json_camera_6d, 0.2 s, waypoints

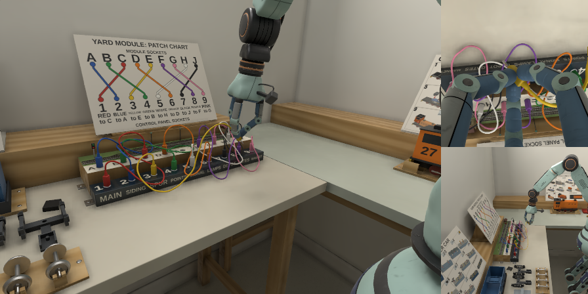R 49 -40 677, -15 91 39, -99 -13 -9, 5, tips 0 -6 144, 12 5 146, -11 5 146. Base. Camera 326, 4 -94 -33
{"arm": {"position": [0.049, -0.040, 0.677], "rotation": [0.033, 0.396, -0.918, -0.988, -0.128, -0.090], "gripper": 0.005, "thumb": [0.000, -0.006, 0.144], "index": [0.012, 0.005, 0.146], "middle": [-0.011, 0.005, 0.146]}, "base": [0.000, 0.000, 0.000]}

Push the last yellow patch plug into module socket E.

{"arm": {"position": [0.019, -0.063, 0.680], "rotation": [-0.008, 0.389, -0.921, -0.952, -0.285, -0.111], "gripper": 0.000, "thumb": [0.000, -0.007, 0.144], "index": [-0.003, 0.002, 0.138], "middle": [0.005, 0.003, 0.138]}, "base": [-0.001, 0.000, 0.000]}
